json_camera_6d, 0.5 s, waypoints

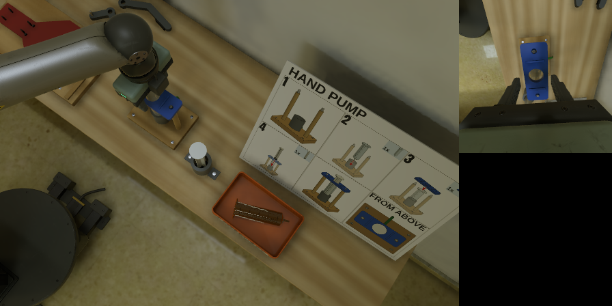R -155 -122 901, 0 24 97, 57 -80 19, 58. Camera 1027, 0 -24 -97
{"arm": {"position": [-0.155, -0.122, 0.901], "rotation": [-0.818, -0.558, 0.139, 0.575, -0.795, 0.193], "gripper": 0.058}}

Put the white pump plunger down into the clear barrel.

{"arm": {"position": [-0.083, -0.028, 0.880], "rotation": [-0.813, -0.566, 0.140, 0.583, -0.789, 0.193], "gripper": 0.058}}
